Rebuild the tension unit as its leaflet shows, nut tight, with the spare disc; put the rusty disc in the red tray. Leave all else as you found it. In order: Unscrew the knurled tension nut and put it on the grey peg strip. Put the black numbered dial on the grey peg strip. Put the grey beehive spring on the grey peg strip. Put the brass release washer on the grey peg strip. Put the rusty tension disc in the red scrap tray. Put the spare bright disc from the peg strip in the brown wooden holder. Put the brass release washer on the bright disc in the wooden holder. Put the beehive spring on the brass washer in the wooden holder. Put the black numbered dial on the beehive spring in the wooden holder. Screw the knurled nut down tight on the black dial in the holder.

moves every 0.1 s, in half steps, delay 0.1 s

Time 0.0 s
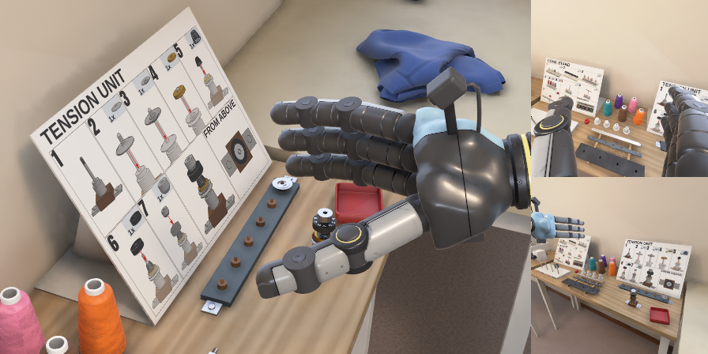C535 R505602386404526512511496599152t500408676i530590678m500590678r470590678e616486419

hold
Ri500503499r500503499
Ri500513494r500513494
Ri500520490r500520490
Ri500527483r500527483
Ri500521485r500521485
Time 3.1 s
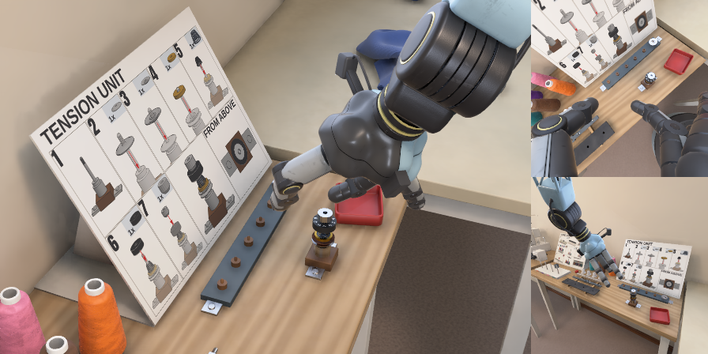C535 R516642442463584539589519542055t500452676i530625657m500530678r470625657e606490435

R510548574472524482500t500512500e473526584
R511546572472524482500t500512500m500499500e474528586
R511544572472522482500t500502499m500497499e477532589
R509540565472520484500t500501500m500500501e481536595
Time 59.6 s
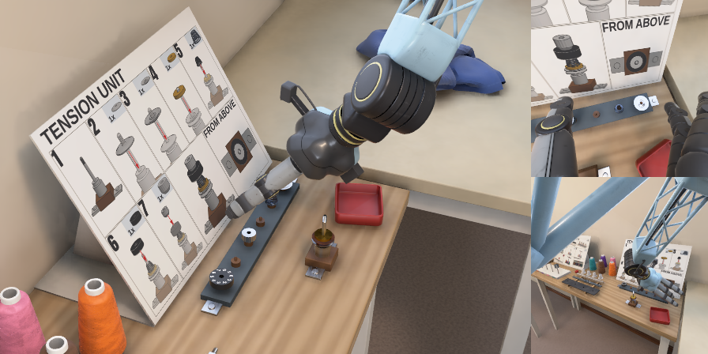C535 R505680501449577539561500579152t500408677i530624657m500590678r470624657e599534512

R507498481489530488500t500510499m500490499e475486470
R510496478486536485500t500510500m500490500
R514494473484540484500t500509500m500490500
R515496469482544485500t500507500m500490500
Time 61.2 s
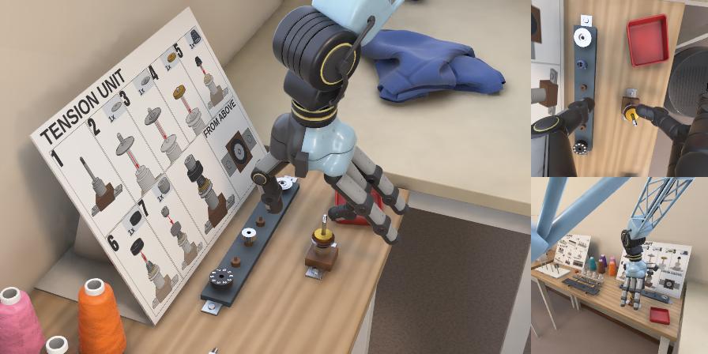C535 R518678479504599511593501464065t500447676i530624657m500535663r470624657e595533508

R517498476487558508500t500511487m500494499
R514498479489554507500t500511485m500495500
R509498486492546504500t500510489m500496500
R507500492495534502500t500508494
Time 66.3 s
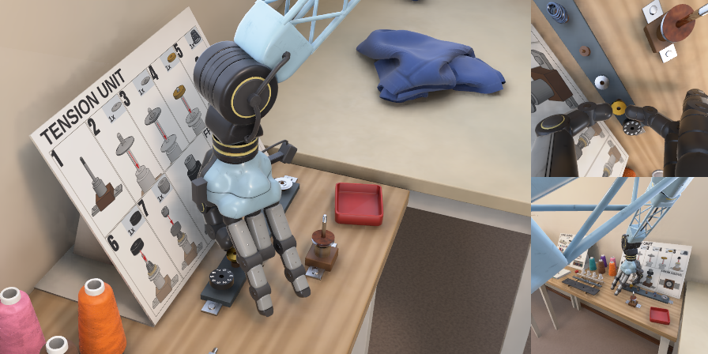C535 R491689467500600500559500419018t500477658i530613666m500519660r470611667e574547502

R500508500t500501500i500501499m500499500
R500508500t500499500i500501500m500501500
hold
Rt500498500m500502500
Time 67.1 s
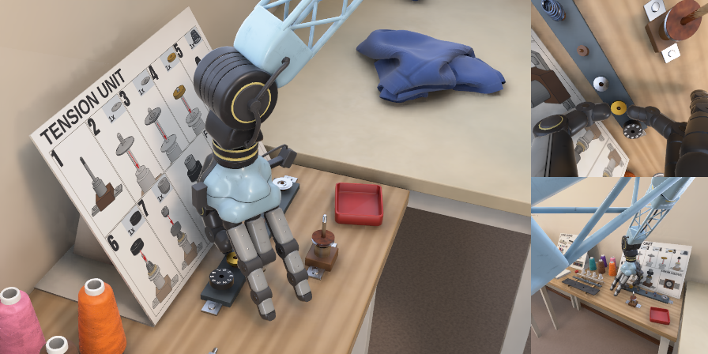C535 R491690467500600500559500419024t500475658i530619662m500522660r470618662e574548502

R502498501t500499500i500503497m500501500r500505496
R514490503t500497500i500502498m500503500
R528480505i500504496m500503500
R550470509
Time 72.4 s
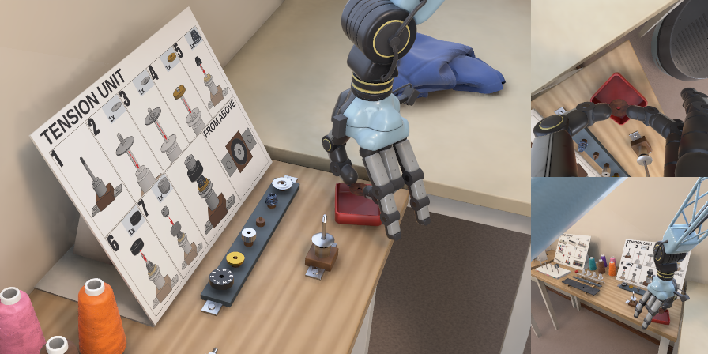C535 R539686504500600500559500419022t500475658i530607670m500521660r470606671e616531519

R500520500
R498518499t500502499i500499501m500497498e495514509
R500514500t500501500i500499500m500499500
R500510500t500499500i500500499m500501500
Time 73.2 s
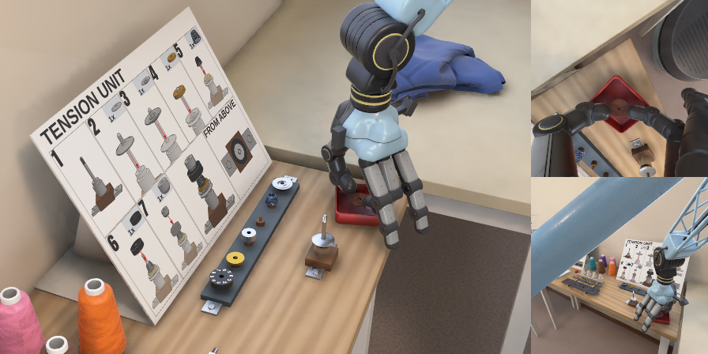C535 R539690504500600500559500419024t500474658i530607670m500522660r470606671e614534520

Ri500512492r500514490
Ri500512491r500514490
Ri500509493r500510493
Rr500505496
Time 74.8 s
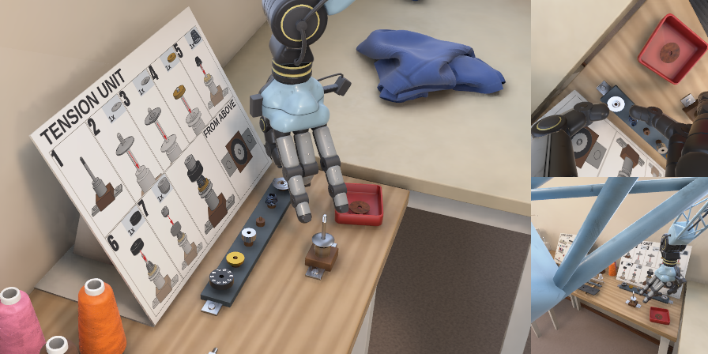C535 R510685513500600500538499407030t500472658i530624657m500525660r470622659e601543520

hold
hold
R500500500500500500500
hold
hold
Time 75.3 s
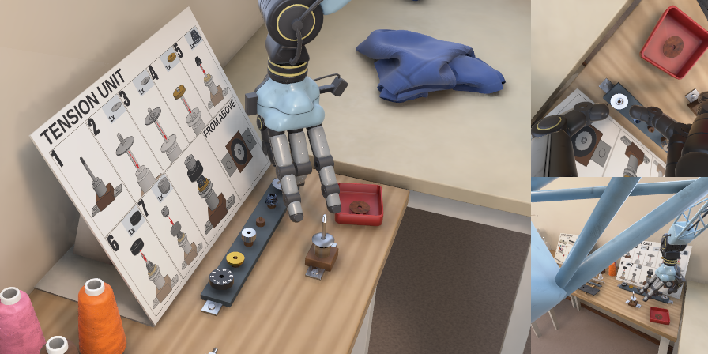C535 R509685514500600500536500407030t500472658i530624657m500525660r470622659e599543519

R500508500
R501518498
R501524498
R500522500
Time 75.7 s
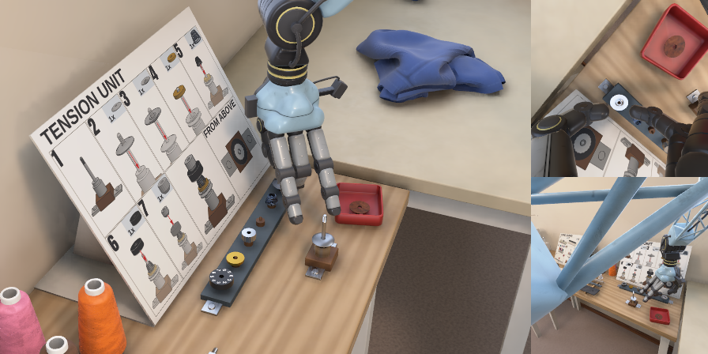C535 R508687514500600500536500407030t500472658i530624657m500525660r470622659e599544520

R500514500
R500510500t500502500m500498499r500502498
R500506500t500505500m500495499
Rm500495500
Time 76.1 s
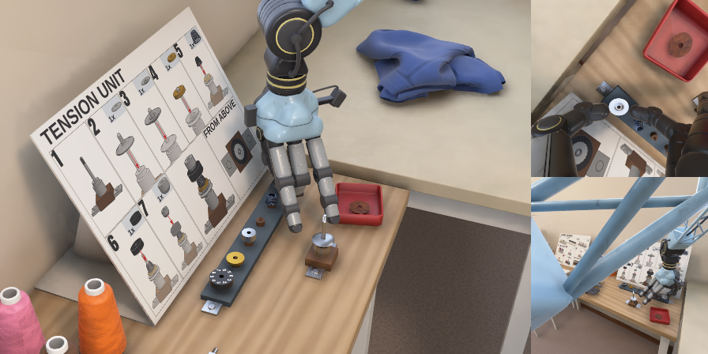C535 R508690514500600500536500407030t500472658i530624657m500525660r470622659e597546520

Rt500504500r500503497
R500500500t500500499i500498502m500498499r500502498
Rt500500499i500494505r500499500
Rt500501499i500493506m500496498r500498501
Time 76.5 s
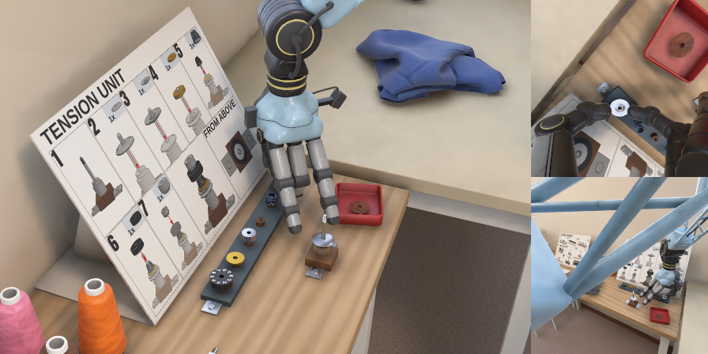C535 R508690514500600500536500407024t500475658i530624657m500522661r470621660e597547520

Ri500492506m500497499r500499501
Ri500492506r500501499
R500498500
R500490500i500496503r500501499
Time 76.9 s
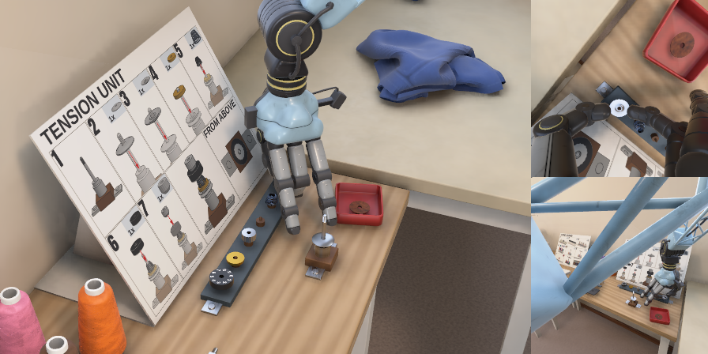C535 R508691514500600500536500407024t500475658i530616664m500522660r470615665e597547520

R501478498t500502499r500498502
R503458492r500496503e517478495
R507446481r500497502e520466490
R516440455i500499500r500500499e521450478
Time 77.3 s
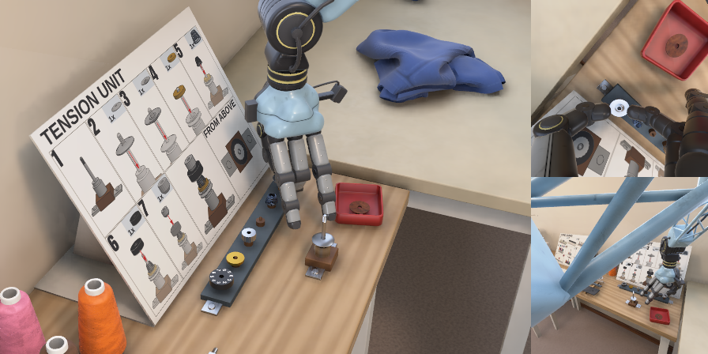C535 R509686513500600500536500407024t500475658i530611667m500522660r470615665e599544520

R525446428r500499500e516442467
R531454411r500497502e511442462
R532464408e508448460
R531474405e501454460
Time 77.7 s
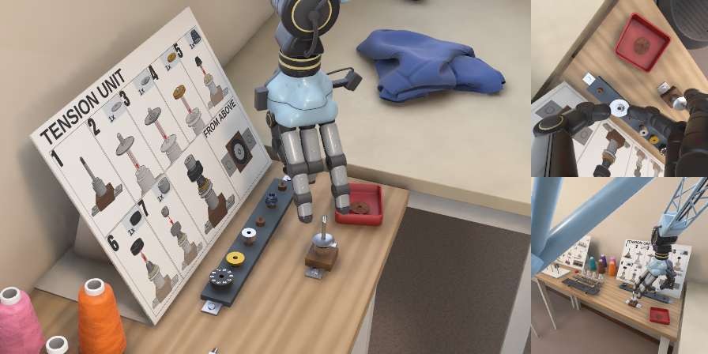C535 R513675501499600500536500407024t500475658i530610668m500522660r470613666e602533513

R532480403e497460461
R530488409
R527496423
R520502443
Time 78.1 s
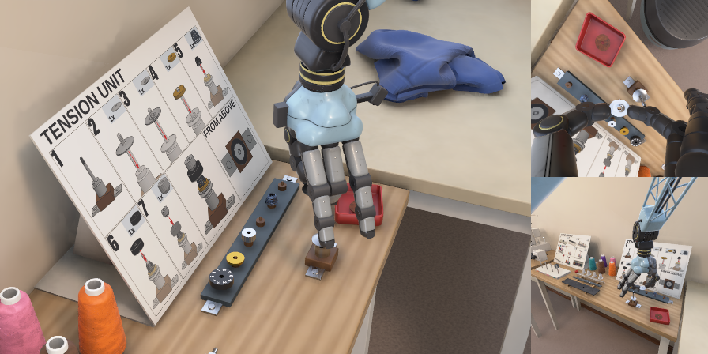C535 R518671484500600501535501407024t500475658i530610667m500522660r470610668e602524505

R514506460
R507508481
R503508492
hold
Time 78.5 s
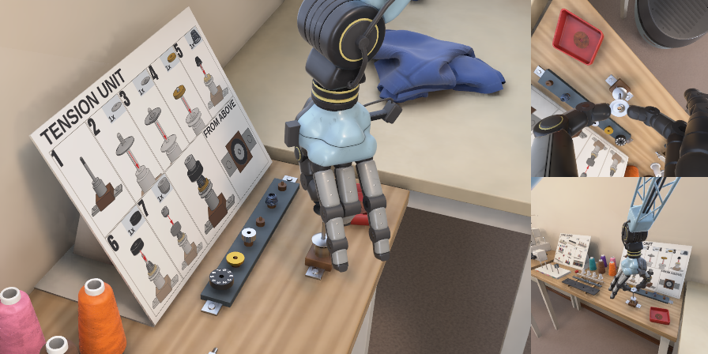C535 R522672472500600500535500406024t500475658i530610667m500522660r470610668e600521501

hold
hold
R499502502
R501506503
R501508503
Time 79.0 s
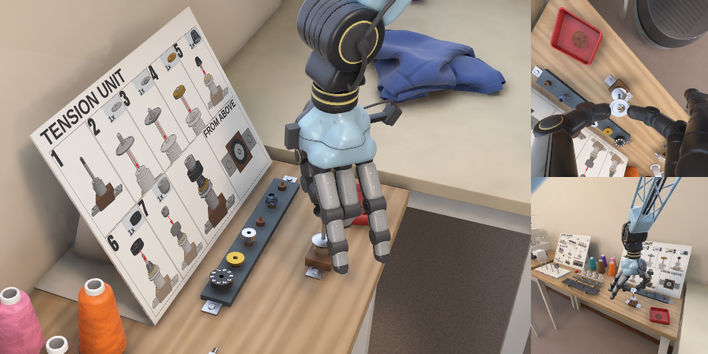C535 R522672472500600500536500407024t500475658i530610667m500522660r470610668e600522501

R500508500
R500510500
R500512500
R500518500
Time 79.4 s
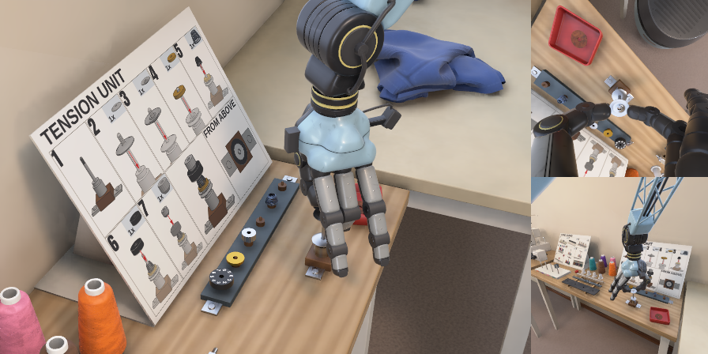C535 R522674473500600500536500407024t500475658i530610667m500522660r470610668e599523502

R500522500
R501526498
R501526498
R500526500
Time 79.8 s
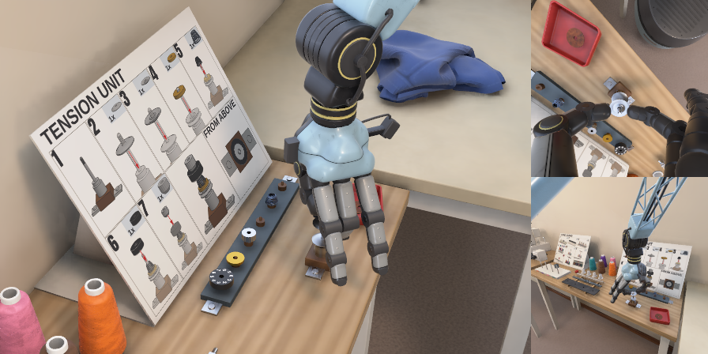C535 R522679473500600500535500407024t500475658i530610667m500522660r470610668e596525502

R500524500
R500518500t500501500m500499500
R500512500t500499500m500501500
hold
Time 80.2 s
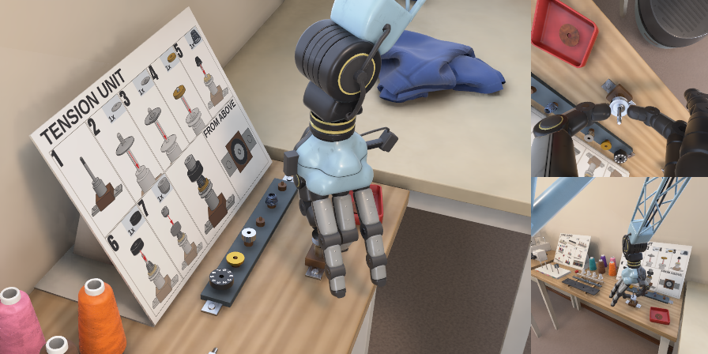C535 R522683473500600500536500407024t500475658i530610667m500522660r470610668e593528503

Rt500498500m500502500
Rt500498500
Rt500497500i500505497m500504500r500505497
Rt500498500i500509494m500503500r500509493
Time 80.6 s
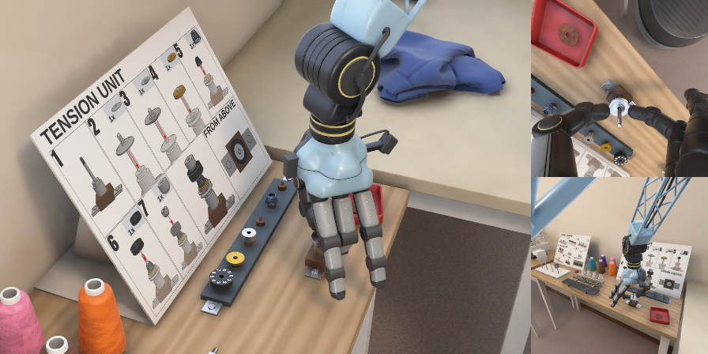C535 R522684473500600500536500407027t500473658i530610667m500524660r470611668e593528503

Ri500510493r500510492
R498498499i500509493r500508493
R486494497r500506495
R470490494i500504497
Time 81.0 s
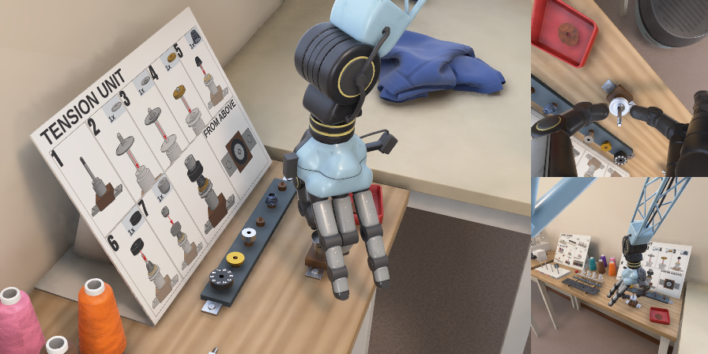C535 R522684473500600500536500407031t500472658i530622659m500526660r470622659e593528503

R449492488500494500500r500502498
R431498486500488500500t500502500i500501499m500498500r500501499
R414504485500484500500t500501500m500498499e452548504
R405506481500480500500t500502500i500497503m500497499r500496504e446556502
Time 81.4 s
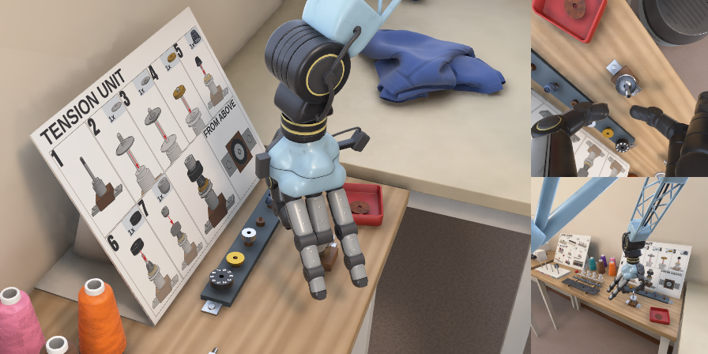C535 R510683471500600500541500409030t500472658i530624657m500525660r470624657e589532503

R413508482502478501500t500502500i500500499m500498500r500501500e449552499
R429508486501478503500t500501500i500499501m500498500r500499501e457544496
R451504489501480503500i500502498m500499500r500501498e472530496
R468502495499484502500i500501499m500499500r500501499e482518496
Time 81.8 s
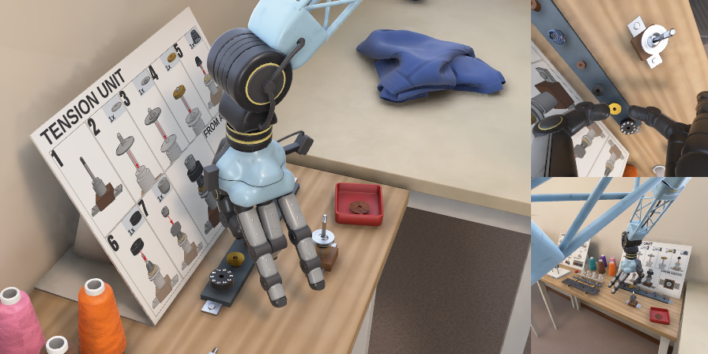C535 R494684468500600500554500416026t500474658i530624658m500523660r470622659e578542503

R484500497t500501499i500496503m500497499r500501499e492508497
Rt500501500i500501500m500499500r500504496e498502499
R500500500m500501500r500505496
Rm500502501
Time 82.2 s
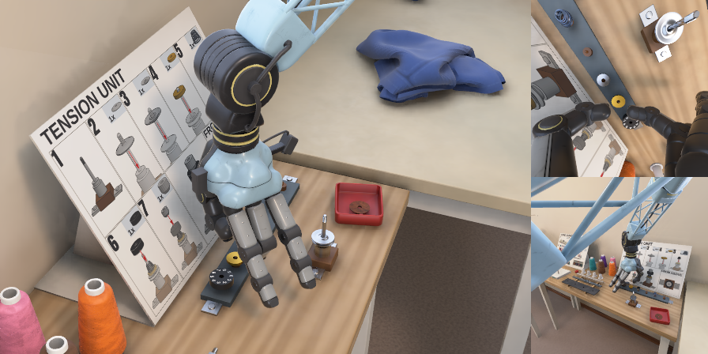C535 R491685467500600500559500419024t500474657i530622659m500521659r470620661e576545503

R500502500
R500508500r500501499
R500518500
R500524500
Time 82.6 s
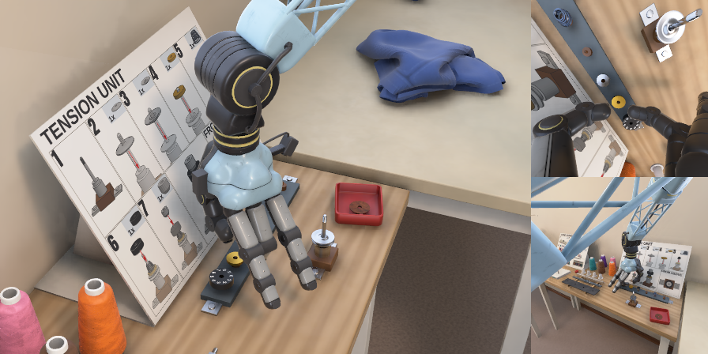C535 R491686467500600500558500419025t500474658i530624657m500523660r470625657e576545503

R500522500
R500516500
R500510500t500502500m500498500
R500506500t500505500m500495500
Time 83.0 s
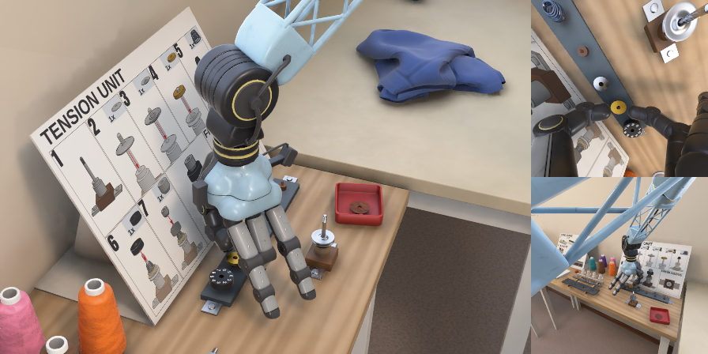C535 R491690467500600500558500419025t500475658i530624657m500523660r470625657e574548503

Rm500495500
Rt500504500m500495500
Rt500499500m500499500
Rt500500499i500496503m500497498r500496503
Ri500493506r500494505
Rt500502499i500493506m500496498r500493506
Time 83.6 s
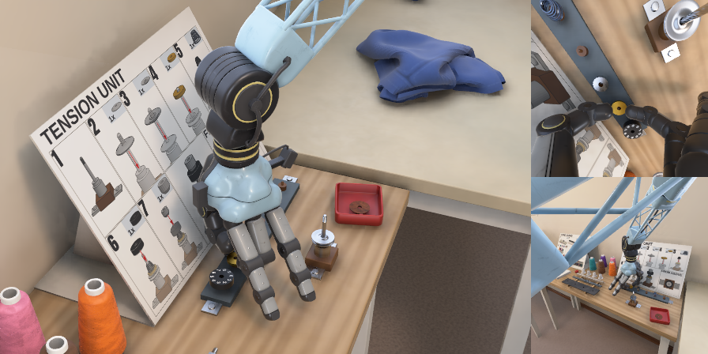C535 R491690467500600500558500419018t500477658i530623658m500519660r470624658e574548503

Ri500494505m500497499r500493506
R500498500i500493505r500493505
R500490500r500496503
R502478501i500496503r500498501
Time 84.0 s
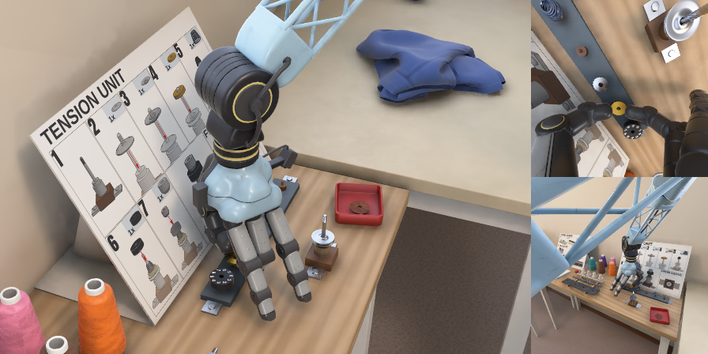C535 R491690467500600500558500419018t500477658i530615665m500518660r470615665e574548503

R508458501r500497502
R520442503
R542434508
R566436512
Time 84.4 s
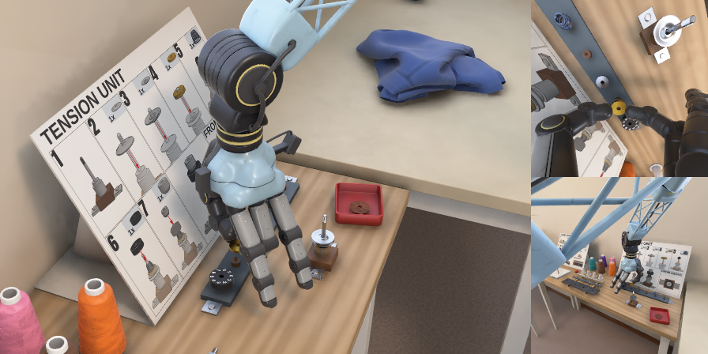C535 R492683467500600500558500419018t500477658i530611667m500519660r470611667e578543503

R583448516
R593466518501500498500
R590484517
R579494515e555470511
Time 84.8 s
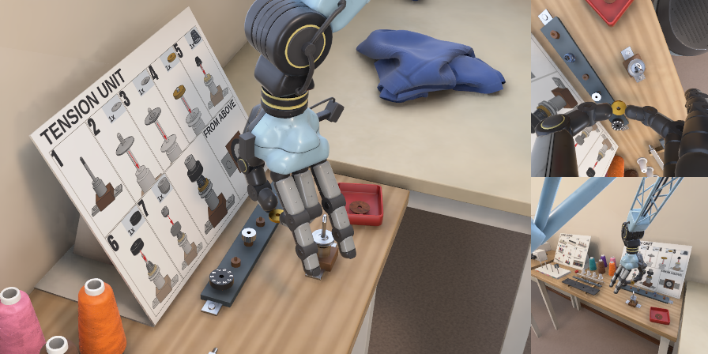C535 R508672470499600500558501419018t500477658i530611668m500519660r470611668e592530504

R560498510
R542502508
R520504503
R508506501
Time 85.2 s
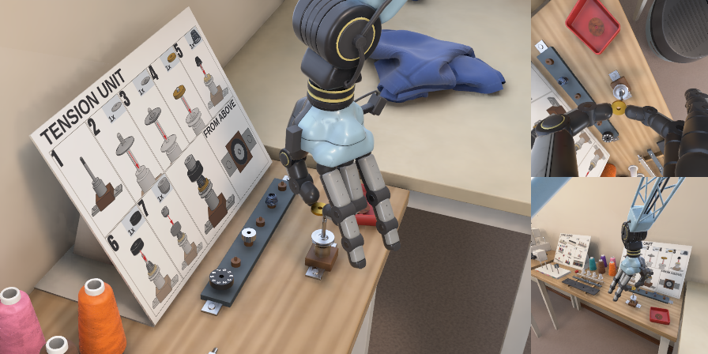C535 R521671472499600500558501419018t500477658i530611668m500519660r470611668e601524505

hold
hold
hold
R500504500
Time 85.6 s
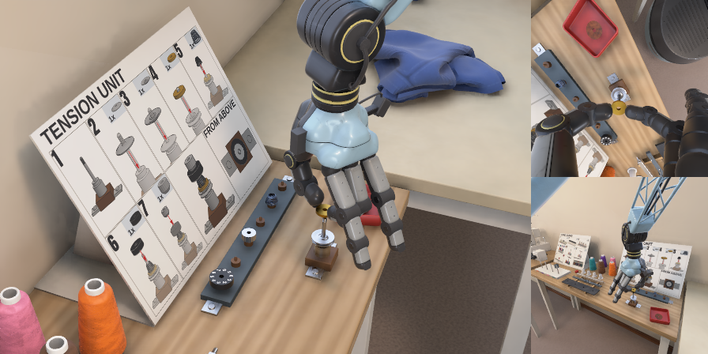C535 R522672472500600500558500419018t500477658i530611668m500519660r470611668e601524505

R500508500
R500508500
R502508501
R502510501
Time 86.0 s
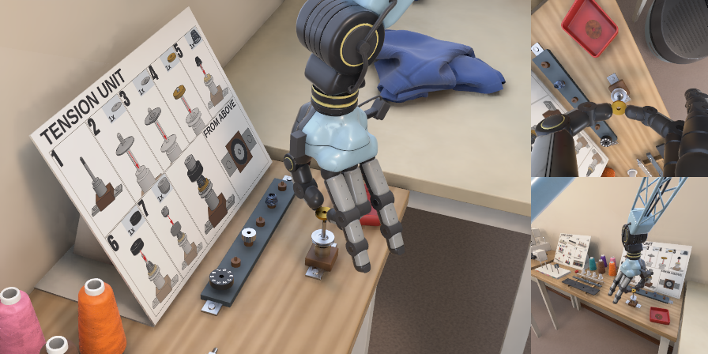C535 R522673472500600500558500419018t500477658i530611668m500519660r470611668e601525505

R500512500
R500520500
R500530500
R500536500
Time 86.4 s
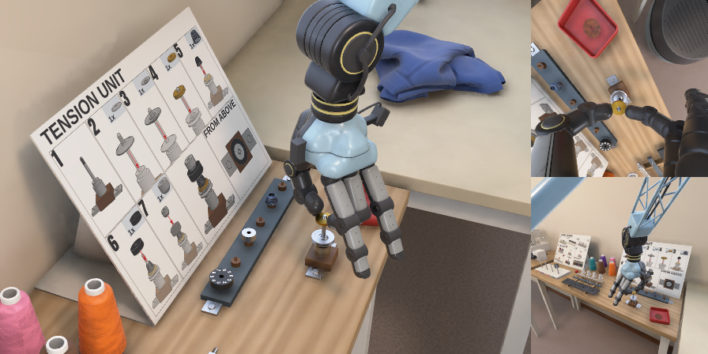C535 R522677472500600500558500419018t500477658i530611668m500519660r470611668e599526506

R498534499i500499500m500498499
R500524500t500501500i500499500m500499500
R500514500t500499500i500501500m500501500
hold
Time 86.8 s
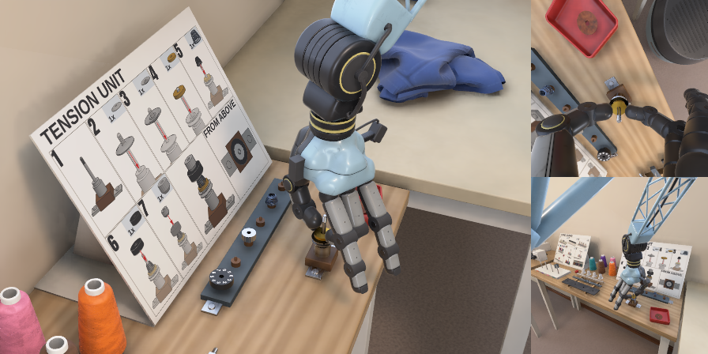C535 R522683472500600500558500419018t500477658i530610668m500519660r470611668e595530506

Rt500498500m500502500
Rt500498500i500499500m500502500r500501499
Rt500498500i500505496m500503500r500507495
Ri500507494m500503500r500511492
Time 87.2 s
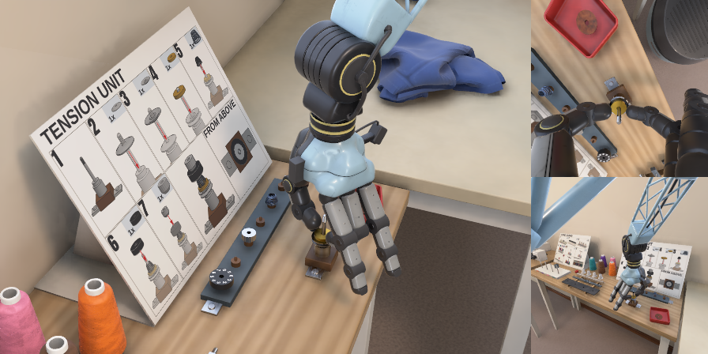C535 R522683472500600500558500419021t500476658i530611668m500520660r470610668e595530506

Ri500511491r500510492
R500498500i500508493r500507494
R500486500i500506495
R502472501r500503498
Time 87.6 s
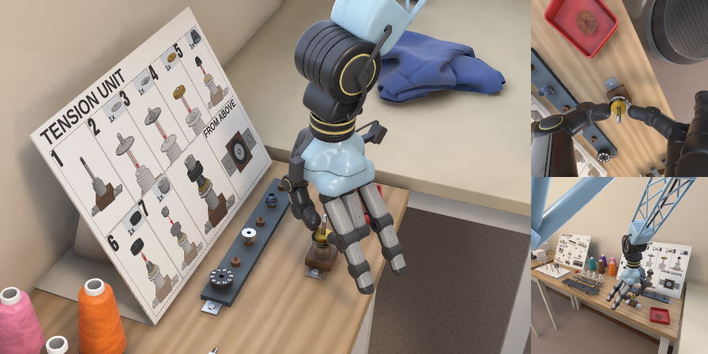C535 R522683472500600500558500419025t500475658i530622659m500523660r470622659e595530506

R502464501
R502466501
R498476499
hold
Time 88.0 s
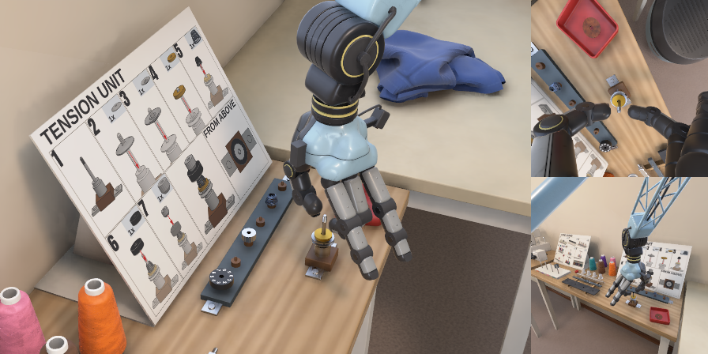C535 R522676473500600500558500419025t500474658i530624657m500523660r470625657e599527505

R500500500
hold
hold
Rt500493508m500508507
Rt500475518m500528518
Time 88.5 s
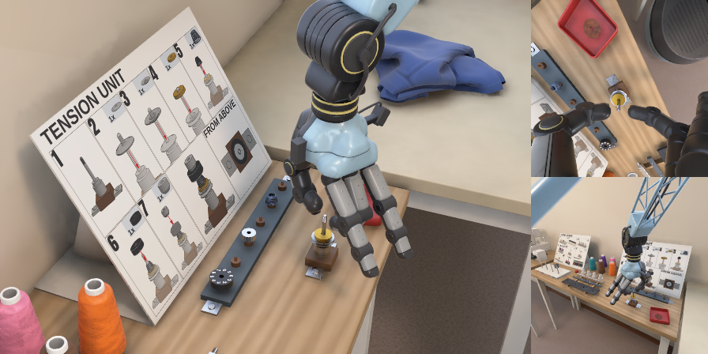C535 R522676472500600500558500419025t500474658i530624657m500523660r470624657e599526505

Rt500451520m500552519
Rt500445511m500556509
Rt500457501
Rm500518497
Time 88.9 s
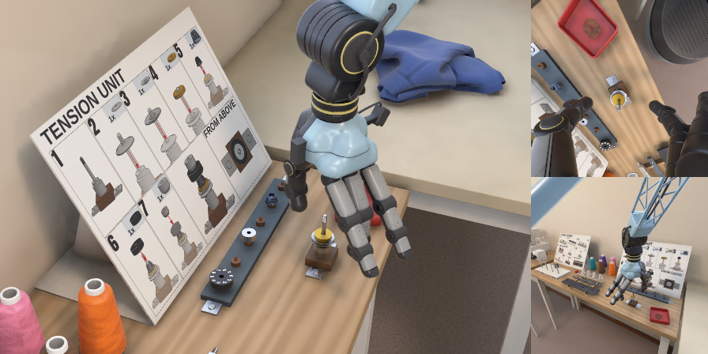C535 R522676472500600500558500419118t500431680i530624657m500573681r470624657e599526505

Rt500490497
Rm500502499
R500500500500498500500t500500499m500498500
R496500505501486498500t500504500m500495500
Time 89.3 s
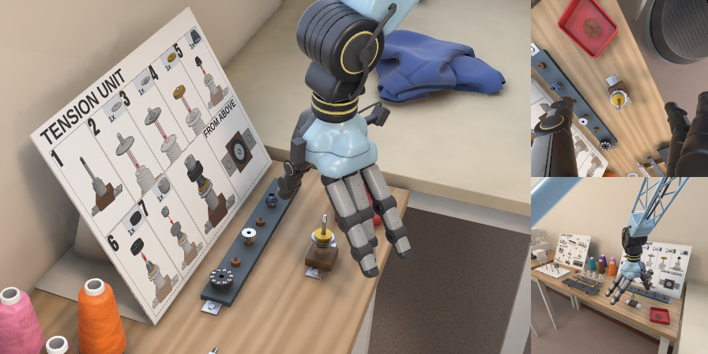C535 R522676472500600500558500419152t500408677i530624657m500591678r470624657e599526505

R492502510503470499500t500507500m500492500
R488504517506456496500t500509499m500490499
R486504521506448494500t500510499m500490499
R483504526511444493500t500509499m500490499e486528516
